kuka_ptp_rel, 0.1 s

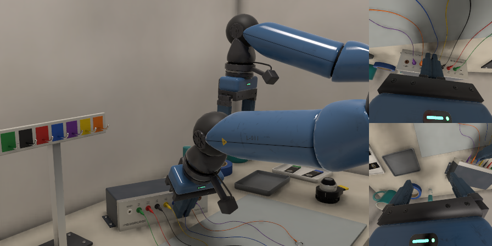R joints -6 27 80 -1 -104 8, 604 -159 974, 6 0 -100, 3 100 0, 94. L joints -16 15 67 8 -48 -14, 615 39 838, 51 -25 -82, 44 90 0, 5. Torso joints 781. Camera 158 650 1168, 58 -79 -19, -81 -59 0

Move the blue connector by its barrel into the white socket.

R: PTP_REL {A1 -0.48, A2 -0.25, A3 -0.21, A4 -0.40, A5 1.16, A6 0.76}
L: PTP_REL {A1 0.04, A2 -0.37, A3 1.48, A4 -0.12, A5 -1.13, A6 0.16}
L: GRIP(0.0)
